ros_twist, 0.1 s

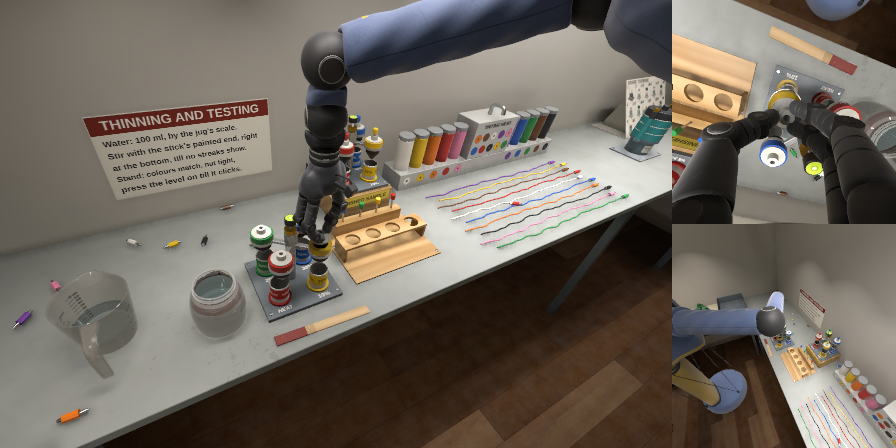R 704 -363 195, -1 0 -100, 1 100 0, 10, tips 0 -17 177, 15 15 178, -15 15 178. Base. Camera 280 45 695, 53 -57 -63, -69 -72 7

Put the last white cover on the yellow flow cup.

twist: {linear: {x: 0.004, y: 0.000, z: -0.023}, angular: {x: 0.04, y: 0.44, z: 0.00}}
gripper: {position: 0.000}
thumb: {thumb_x: 0.000, thumb_y: 0.000, thumb_z: 0.000}
index: {index_x: 0.000, index_y: 0.000, index_z: 0.000}
middle: {middle_x: 0.000, middle_y: 0.000, middle_z: 0.000}
cmd_vel: {linear: {x: 0.000, y: 0.000}, angular: {z: 0.00}}
